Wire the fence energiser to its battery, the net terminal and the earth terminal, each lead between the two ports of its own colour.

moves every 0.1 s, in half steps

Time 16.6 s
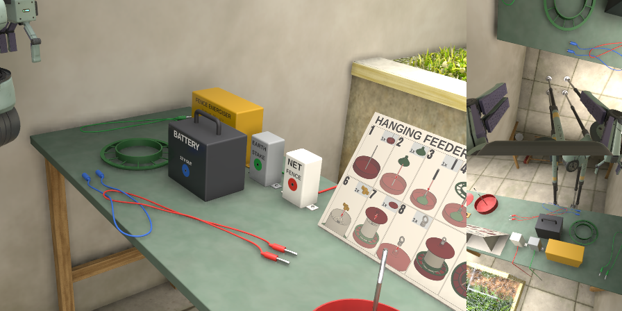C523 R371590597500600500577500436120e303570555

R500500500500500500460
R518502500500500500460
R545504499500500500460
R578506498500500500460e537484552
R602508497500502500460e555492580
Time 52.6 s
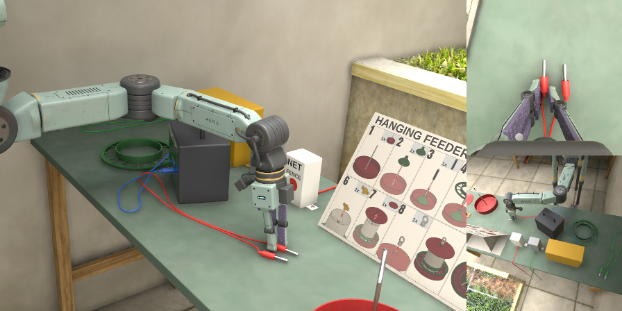C523 R532665517513599492450500414013e450605574

hold
R500498500
R500480503e497482503
R499458510500496500500
R495438527500482500500
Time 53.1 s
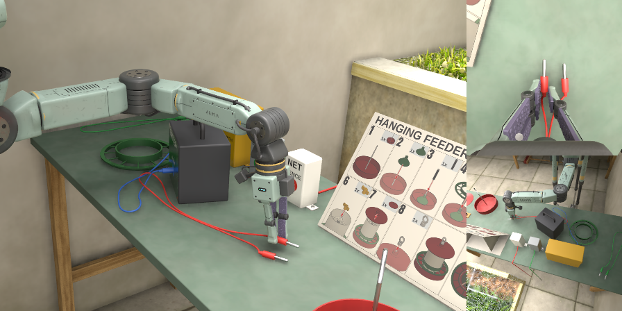C523 R532659518514599492452500412013e449601574

R492434543500466500500
R493440555500448500500e476460522
R492452556500436500500e476458519
R490466562502432501500
R489476569502430501500
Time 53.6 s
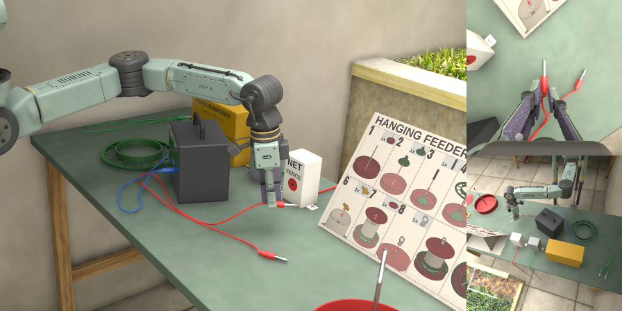C523 R530646531516599499496500400013e443592579

R489492572499430502500
R490506570500432500500e478492520
R495516569500436500500e486494514
R498520564500444500500e487500512
R507524560500462500500e492510509
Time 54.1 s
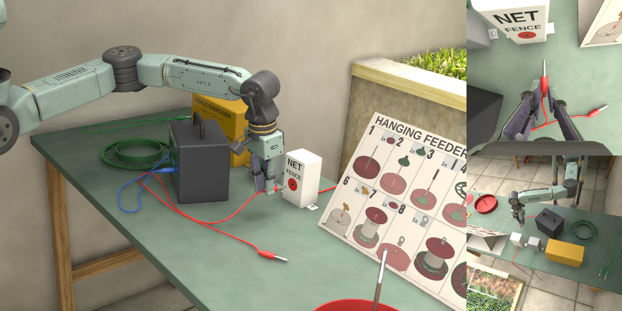C523 R528648550513599508553499415013e438591584

R516522555502480501500e497512503
R519518542502490501500e505510497
R519514527
R512508513
R508504506
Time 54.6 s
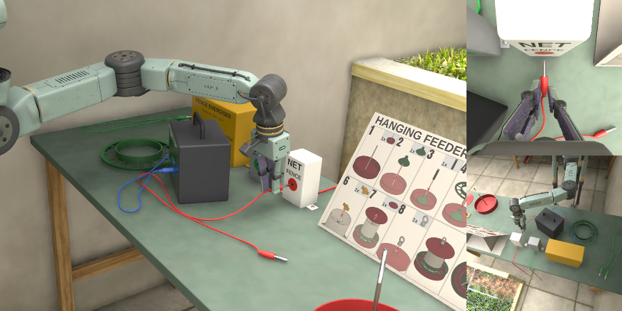C523 R532652560512599509561500421013e440593584

hold
hold
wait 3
R503500503
R505500504500500497500
R505502504
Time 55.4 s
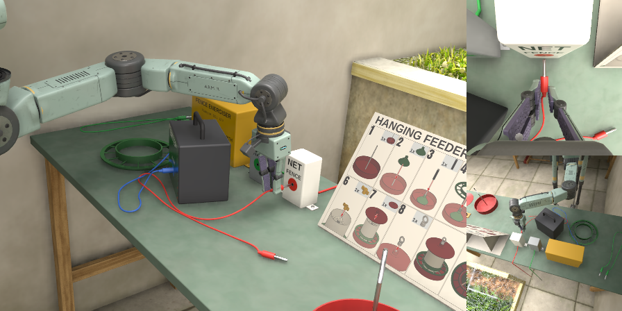C523 R533652560513599509561500421013e440594584

R505502504
R506500505
R509500508
R512500510
R514500512
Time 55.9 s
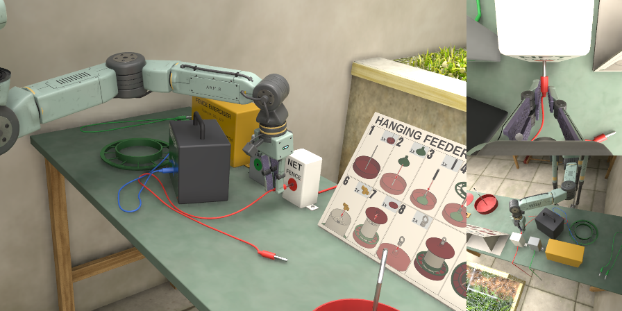C523 R535653562513599509561499421013e441594583

R517500511
R518500513
R520500514
R520500514
R518500513
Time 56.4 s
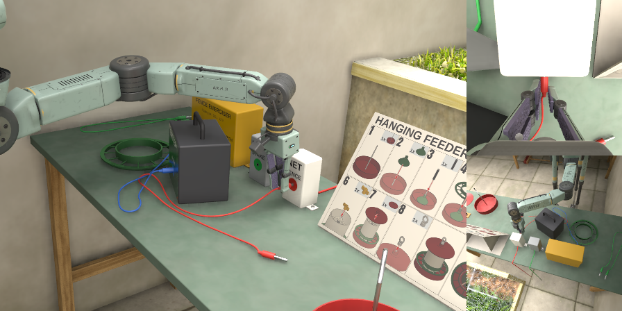C523 R538653564511599509561500421013e443596580

R520500514
R521500515
R520500514
hold
hold
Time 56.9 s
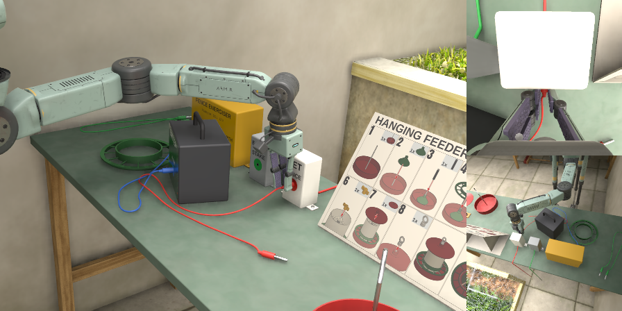C523 R540653566511599509561500421013e445596579

hold
R506498505
R502498501
R498498499e491490508
R497498497
hold
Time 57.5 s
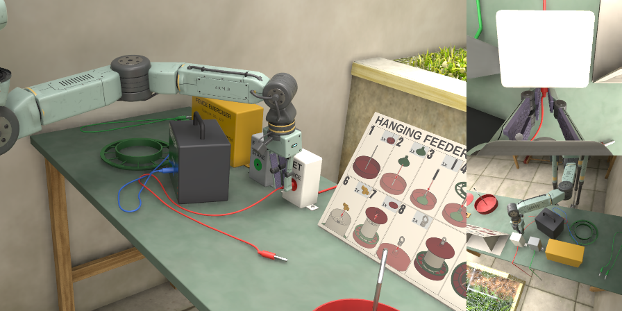C523 R540653566513599509561499421013e444595580

hold
R500500500
hold
hold
hold
R498500499500500500517
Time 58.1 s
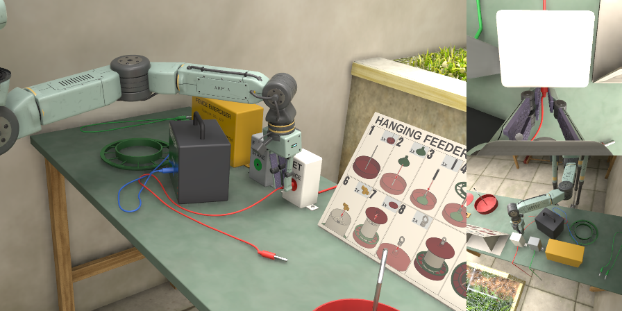C523 R540653566513599509561499421013e444595580

hold
hold
hold
hold
hold
R500498500
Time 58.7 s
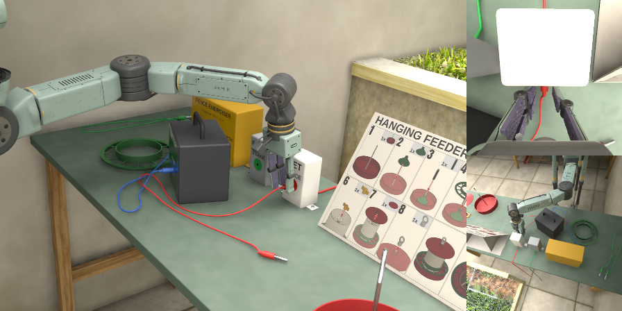C523 R540653566513599509561499421030e443595580

R492486491
R482470477500502500500
R478454455500512500500
R480446436500526500500
R480458418502544501500e500476494
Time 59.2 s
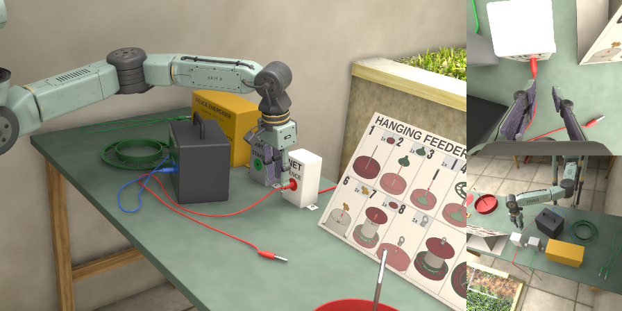C523 R535643555515599508550499413030e442591581

R478480408502560501500e501488496
R479496404499568502500e505498494
R480504402499570502500e511506491
R482508404500570500500e517512486
R480514402500570500500e519516484
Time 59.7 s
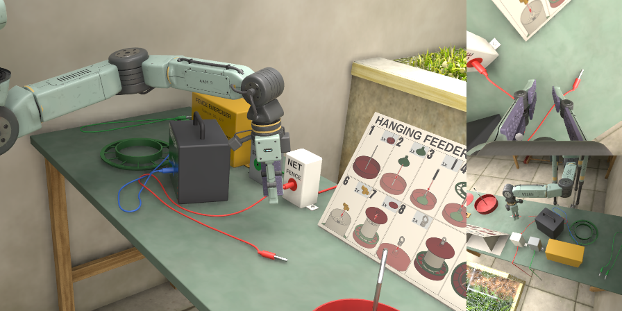C523 R530643529516599499489501401030e444590579

R482522412499562502500e521518481
R484530419499554502500
R486538433500538500500
R488542448500520500500
R493540465
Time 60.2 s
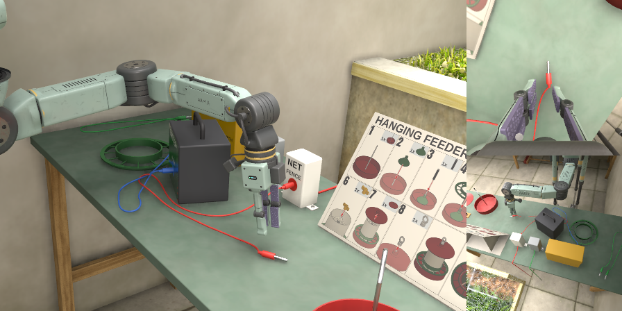C523 R526652511514599493455501411030e449596574

R495534478
R498522490500500500500
R498510496
hold
R500500500
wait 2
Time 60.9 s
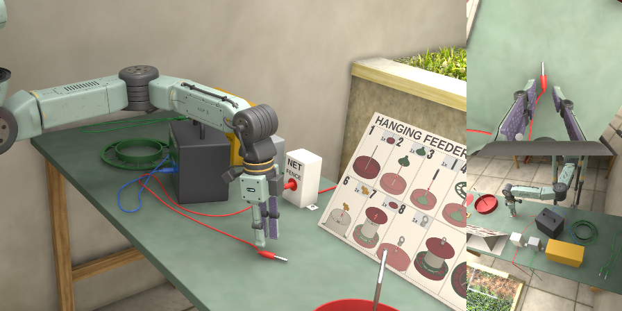C523 R526656509514599493455501411030e450599573

hold
R502514501500496500505e500500500
R502526504500494500500e499504502
R502532504499494502500
R502528504499494502500
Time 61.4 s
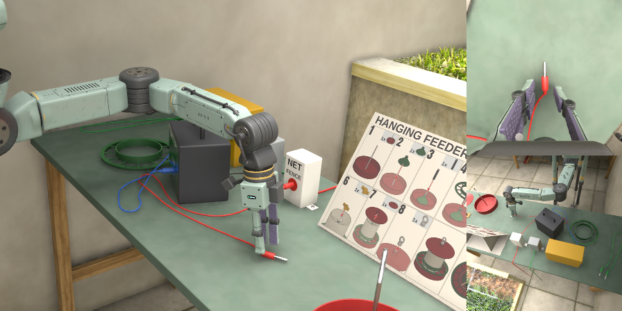C523 R526661509514599493458500409035e450600573

R500524503
R500520500500498500500
R500514500
R500508500500498500465
hold
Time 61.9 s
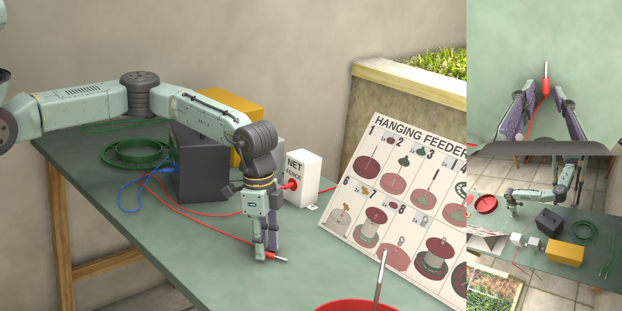C523 R526665510514599494460500408033e450603573

R500504500500500500500
hold
hold
hold
hold
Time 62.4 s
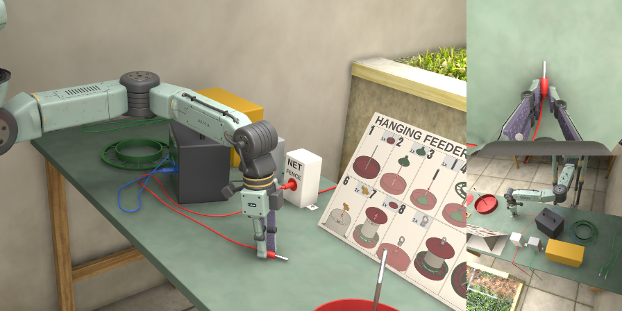C523 R526665510514599494460500408013e450603573

hold
R498498499
R496478502
R488454508
R467430517e475460526
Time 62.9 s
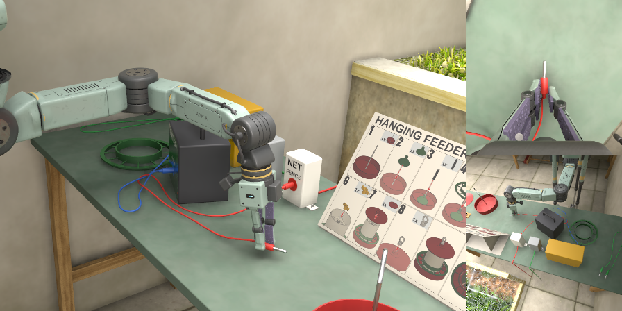C523 R524658511514599494460500408013e449601575

R446420527500496500500e462452539
R424422538500492500500e441452555
R406430546500486500500e426456563
R394444552500482503500
R388454555500476503500
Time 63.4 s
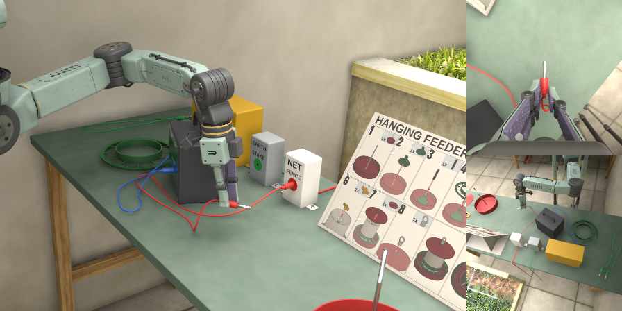C523 R501640522516599495470500404013e433589589

R386468558500474503500e399476561
R388478562500472503500
R388484568500470503500
R391490573500470503500e379498545
R393494580500472503500e366502539
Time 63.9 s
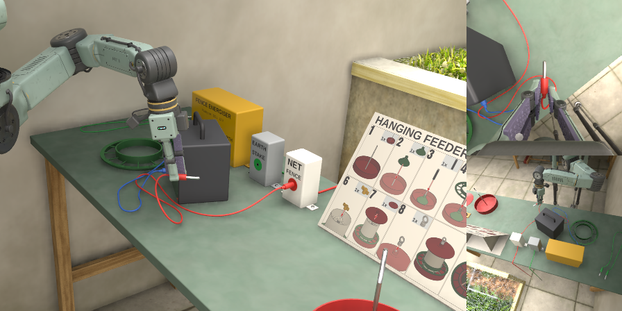C523 R472635539517599500496500400013e403586603

R401496584500472503500e363510529
R407496595499470502500e357518518
R415498601499470502500e356522507
R426500607500472503500e368526496
R435500615500472503500e378526486
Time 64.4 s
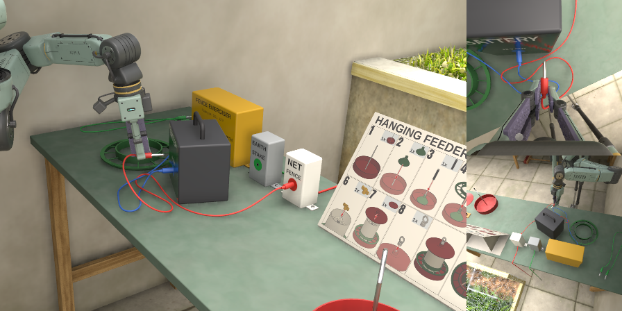C523 R449635565515599503522500402013e366591607

R451500623502470501500e398522482
R470500626502470501500e425518484
R491502629502472501500e459510489
R510504631502472501500e490502497
R534508625502472501500e518500507
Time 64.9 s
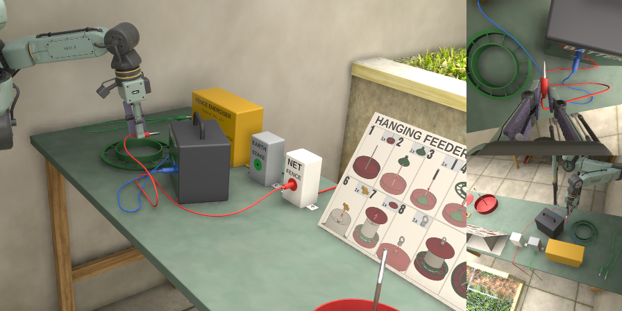C523 R445635599513599506546499411013e349596604

R553514620503472500500e548502514
R575524607503476500500e568500518
R585532592503482500500
R588538576504488498500
R585544561503494497500
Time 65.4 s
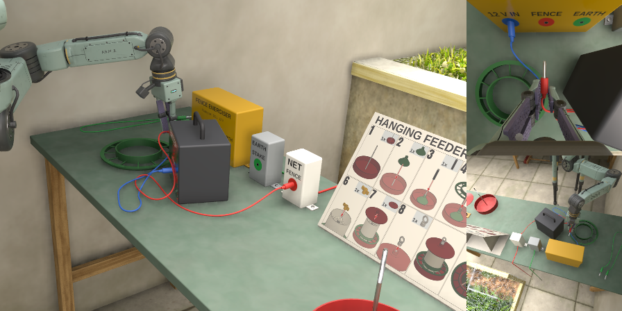C523 R465643623512599509560500420013e367597608

R572544545e570514507
R558542533
R542534525
R530528517
R517516511
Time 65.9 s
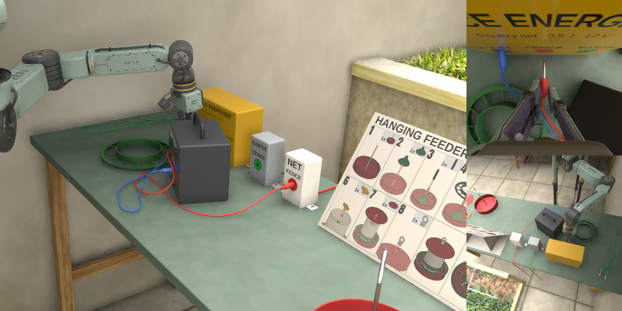C523 R477652631512599509561500421013e380601609

hold
R503502500
R503502500
hold
hold
hold
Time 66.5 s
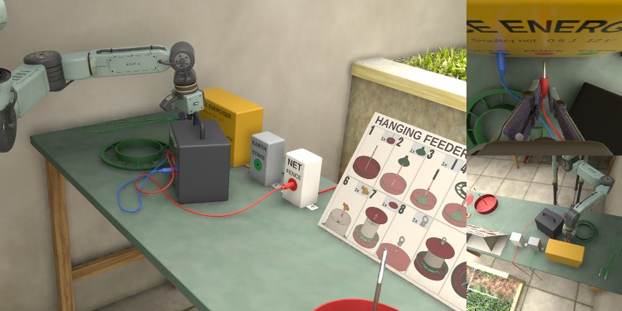C523 R477652631512599509561500420013e381602609

R503502503500496500500
R506504505
R509504505500496500500
R506502505
R508502506502498501500
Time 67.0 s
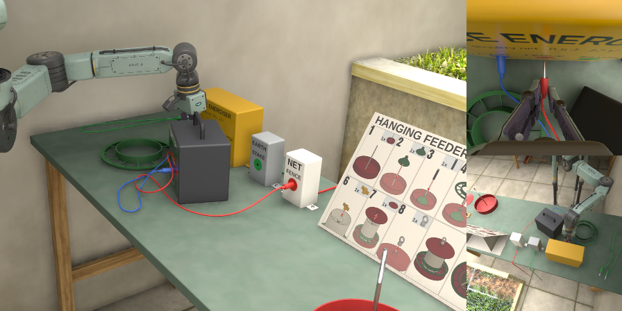C523 R479653632512599510563500422013e383602609

R511500509
R515498510
R514498512
R515498513
R517498514
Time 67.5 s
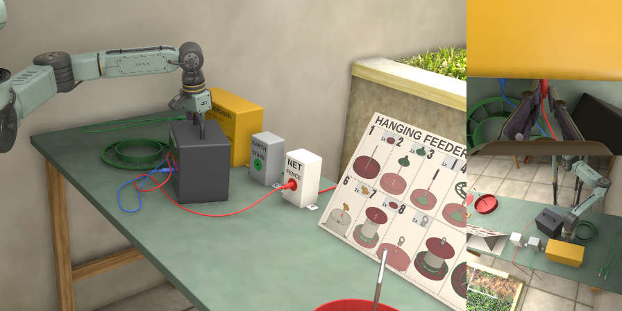C523 R482653635511599510563501422013e388602609

R517498514
R515498513
R515500513
R515500513
R514500512
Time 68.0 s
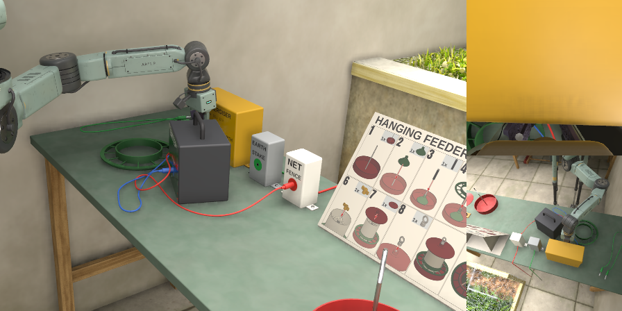C523 R485653637510599509563501422013e392602608

R512500510e506494500
R509500508
hold
R509500508
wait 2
R505500504
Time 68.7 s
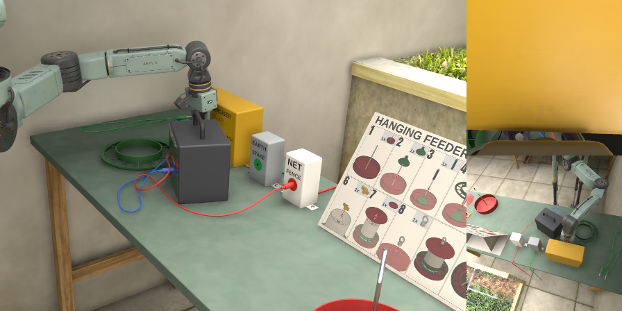C523 R486653637510599509563501422013e393601608

R502500501
R498500499
R497498497
hold
hold
R500500500
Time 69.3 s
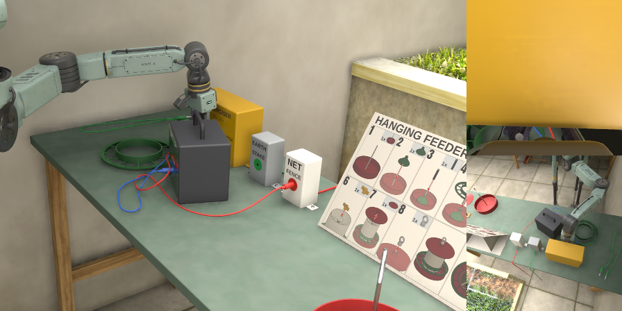C523 R485653637511599510563501422013e391602608

hold
hold
hold
R498500499500500500517
hold
hold
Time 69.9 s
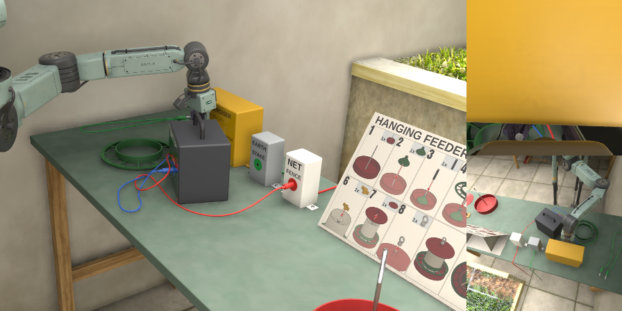C523 R485653637511599510563501422020e391602608

hold
hold
hold
R496490499
R482474493
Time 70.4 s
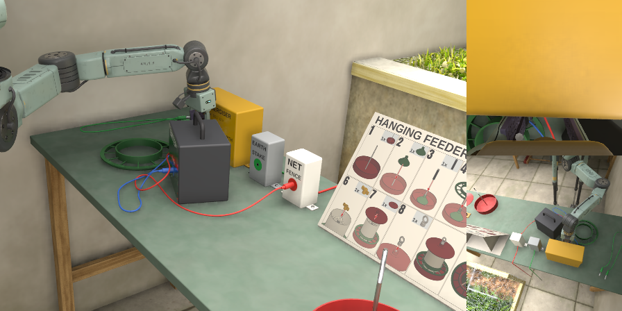C523 R485651637512599510563501422030e391602608

R464458496
R444448513500502500500
R426448535498506499500e441474502
R414464553498510499500e431484502
R405478566500512500500e430496499
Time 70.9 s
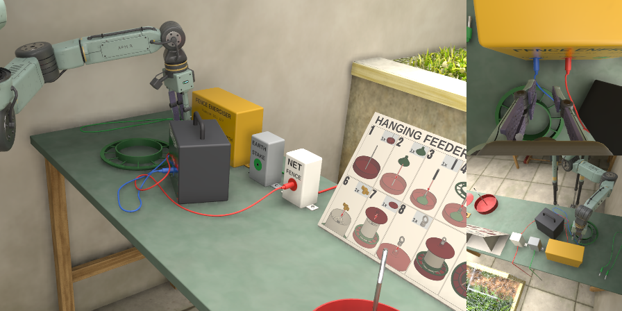C523 R469641643513599510560500420030e377597609

R403490572499514502500e437502497
R403498572499514502500e441506495
R405504572500514500500e447506495
R407508573500512500500e453508494
R418514564500510500500e467510496
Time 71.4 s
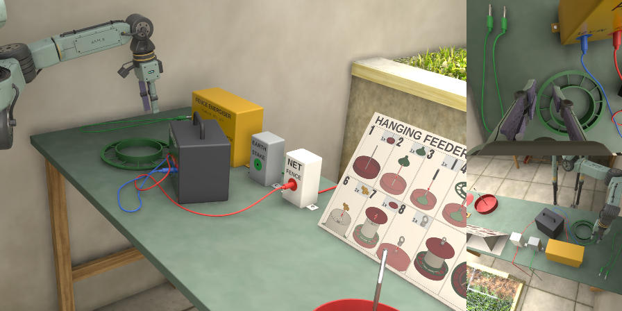C523 R441640664514599507549499413030e362598608

R428522554500508500500e471512497
R443530543
R457532532
R476532519
R485528511502500501500
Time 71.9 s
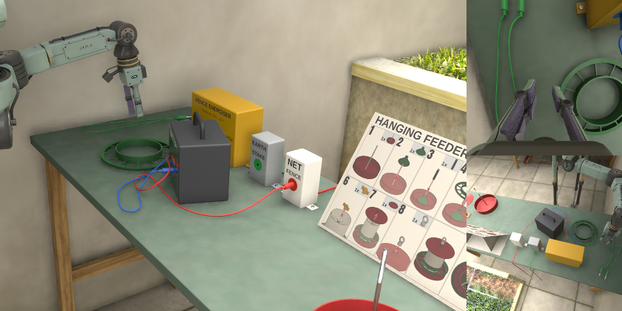C523 R430648673515599507546499411030e357603607

R493516505
hold
hold
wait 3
R503504500
hold
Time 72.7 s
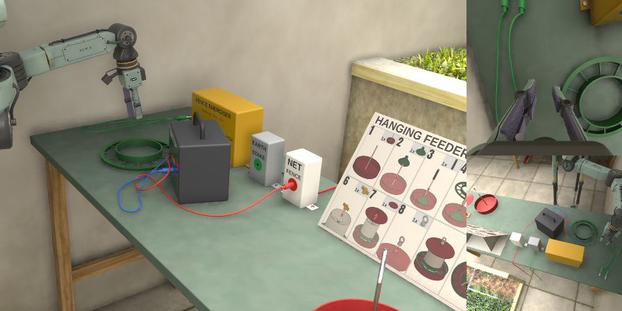C523 R429650673514599507546500411030e356604607

hold
hold
B502500500
B509499500
B523497500
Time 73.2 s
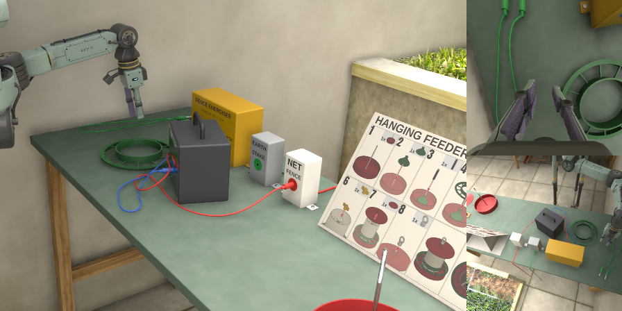C523 R431650675514599507546500411030e358604608

B537496500
B549495500
B557494500
B560493500
B559493500
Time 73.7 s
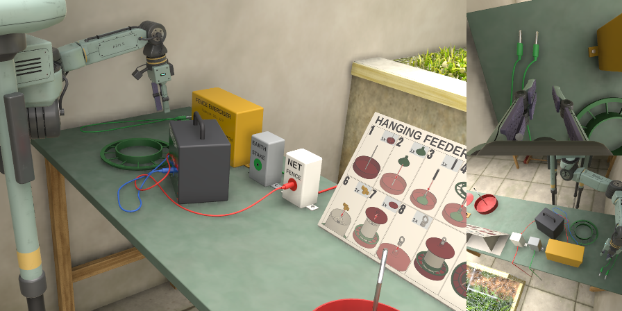C523 R451650694514599507546500411030e376604625

B553494500
B542496501
B529497501
B514499500
hold
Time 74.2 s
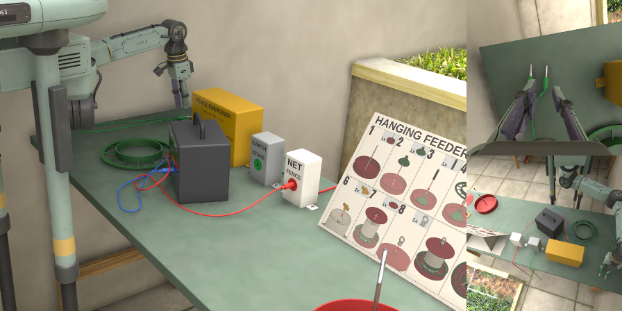C523 R463651706514599507546500411030e391604639

hold
hold
hold
hold
hold
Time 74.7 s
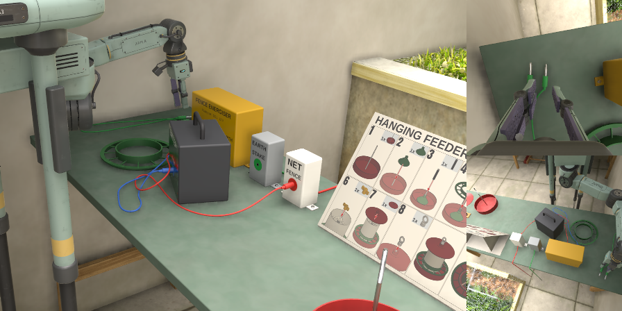C523 R463650705514599507546500411030e390604639

R498502499500508500500
R497506500500516500500
R496514499500522500500
R496520499500524500500
R496528499500520500500
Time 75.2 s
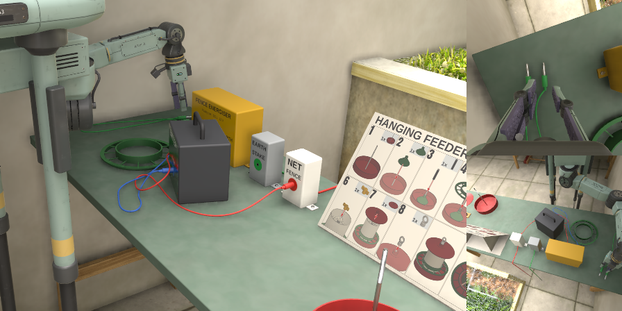C523 R462653705515599505531500405030e390606639

R497534500500516500500
R498540499500510500500
R500538500500506500500
R500530500e496510499
R501524498
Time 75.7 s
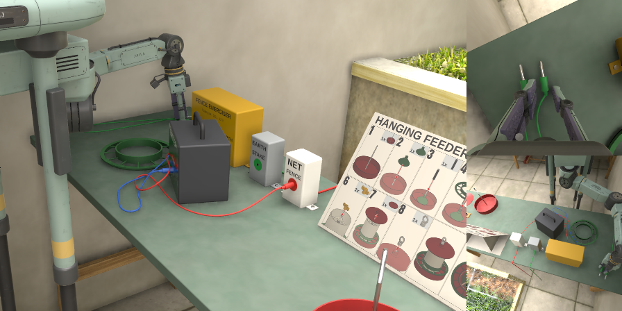C523 R462663705515599504525500403030e389611639

R500514500
R500506500500500500470
hold
hold
hold
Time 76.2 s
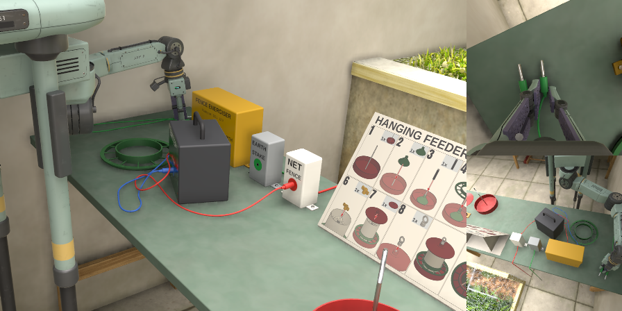C523 R462664705515599504525500403014e389612639

hold
hold
hold
hold
R500496500
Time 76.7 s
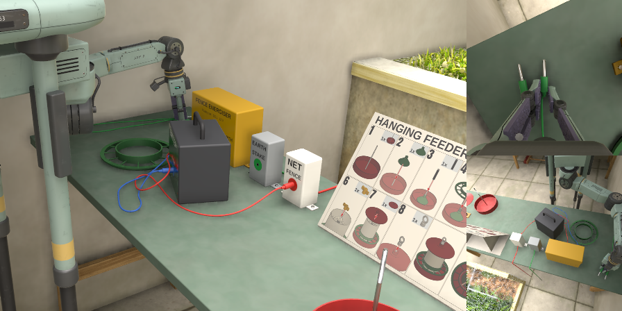C523 R462664705515599503525500403012e389612639

R500476497
R498452490
R493426474498498499500
R489410454494496498500e470458493
R481412429490494497500e456462487
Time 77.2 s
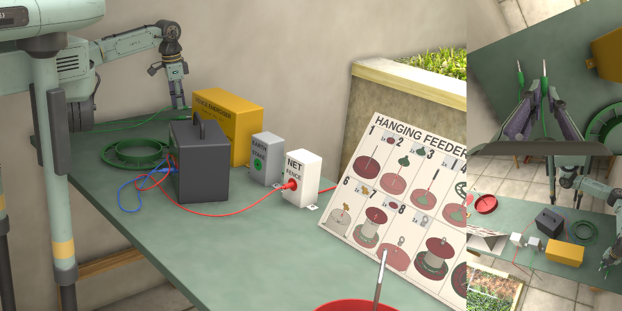C523 R460650700516599503526498403012e385606638

R476420407487492497500e443470481
R471440392483488496500e437490476
R473448380478484495500e435496472
R481462374475482492500e441506471
R493470371474482491500e447514473
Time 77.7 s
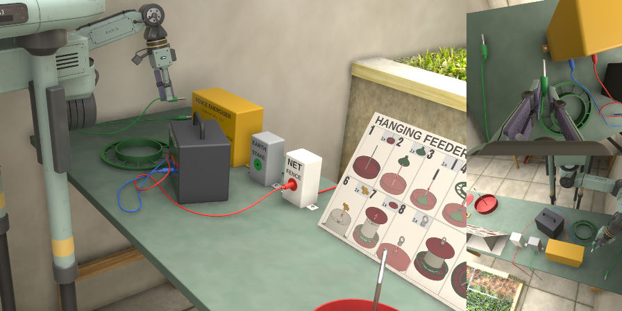C523 R454633668522597490539482410012e368602631

R513480373471480488500e461520478
R533486371470478486500e473528482
R554496380469480484500e488538493
R570508386470482483500e501542498
R581526398472484484500e513548506
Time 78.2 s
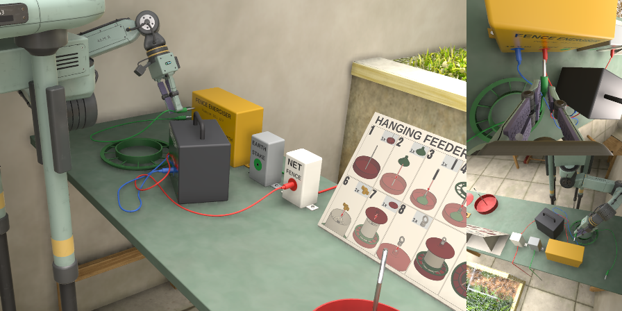C523 R466632636538588472549455425012e363609627

R582542412478486486500e522552508
R579556428483490489500e526552509
R569562443491494492500
R556560458494496495500
R543554471
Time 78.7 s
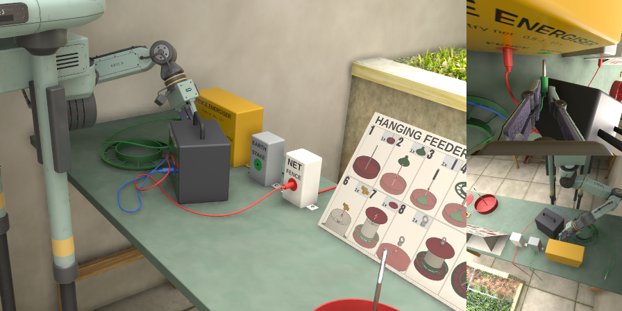C523 R484646621545582465551444434012e369621630

R531542479
R520530486
R509516495
R504508498
R501502498
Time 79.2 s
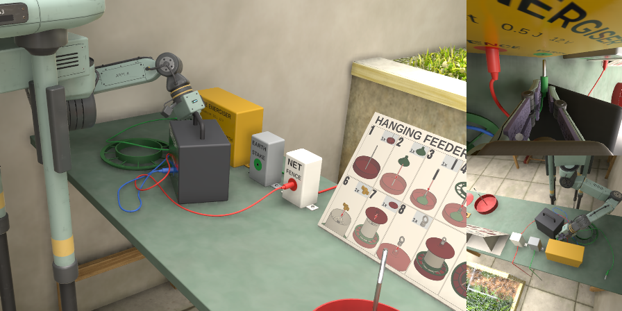C523 R487652618546582466551444434012e372625630

hold
R500500500
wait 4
R498500499
hold
hold
hold
